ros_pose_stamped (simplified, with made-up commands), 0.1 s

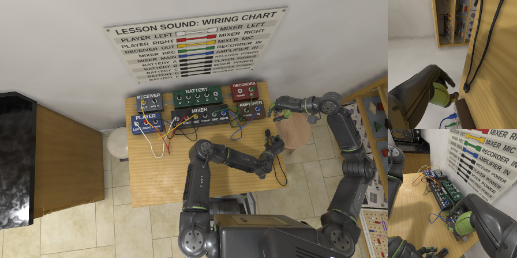R 498 -119 1076, -32 28 -90, 64 76 1, 6, tips 15 32 124, 16 62 126, 7 44 75, -9 40 66, -22 39 59. L 442 -174 878, 78 7 -62, -12 99 -3, 6, tips 15 -32 124, 16 -62 126, 7 -43 74, -10 -40 66, -21 -39 59. Base. Camera 251 217 1965, 21 0 -98, 1 -100 0
right_pose: {position: {x: 0.4985, y: -0.1188, z: 1.0762}, orientation: {x: -0.334, y: -0.917, z: -0.080, w: 0.204}}
right_gripper: {position: 0.0057}
right_thumb: {thumb_x: 0.0151, thumb_y: 0.0320, thumb_z: 0.1241}
right_index: {index_x: 0.0156, index_y: 0.0618, index_z: 0.1256}
right_middle: {middle_x: 0.0066, middle_y: 0.0438, middle_z: 0.0747}
right_ring: {ring_x: -0.0095, ring_y: 0.0400, ring_z: 0.0657}
right_little: {little_x: -0.0216, little_y: 0.0391, little_z: 0.0594}
left_pose: {position: {x: 0.4415, y: -0.1743, z: 0.8782}, orientation: {x: -0.059, y: 0.897, z: 0.011, w: 0.437}}
left_gripper: {position: 0.0057}
left_thumb: {thumb_x: 0.0151, thumb_y: -0.0320, thumb_z: 0.1240}
left_index: {index_x: 0.0156, index_y: -0.0621, index_z: 0.1257}
left_middle: {middle_x: 0.0066, middle_y: -0.0433, middle_z: 0.0738}
left_ring: {ring_x: -0.0096, ring_y: -0.0403, ring_z: 0.0658}
left_little: {little_x: -0.0209, little_y: -0.0394, little_z: 0.0592}
base: {forward: 0.0000, left: 0.0000, turn_left: 0.000}

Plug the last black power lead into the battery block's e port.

right_pose: {position: {x: 0.4985, y: -0.1186, z: 1.0763}, orientation: {x: -0.334, y: -0.917, z: -0.080, w: 0.203}}
right_gripper: {position: 0.0059}
right_thumb: {thumb_x: 0.0153, thumb_y: 0.0313, thumb_z: 0.1249}
right_index: {index_x: 0.0156, index_y: 0.0617, index_z: 0.1256}
right_middle: {middle_x: 0.0066, middle_y: 0.0438, middle_z: 0.0748}
right_little: {little_x: -0.0215, little_y: 0.0391, little_z: 0.0592}
left_pose: {position: {x: 0.4415, y: -0.1723, z: 0.8780}, orientation: {x: -0.059, y: 0.898, z: 0.011, w: 0.437}}
left_gripper: {position: 0.0061}
left_thumb: {thumb_x: 0.0152, thumb_y: -0.0311, thumb_z: 0.1247}
left_index: {index_x: 0.0156, index_y: -0.0623, index_z: 0.1250}
left_middle: {middle_x: 0.0065, middle_y: -0.0432, middle_z: 0.0733}
left_ring: {ring_x: -0.0096, ring_y: -0.0400, ring_z: 0.0662}
left_little: {little_x: -0.0207, little_y: -0.0386, little_z: 0.0597}
base: {forward: -0.0001, left: -0.0001, turn_left: 0.000}
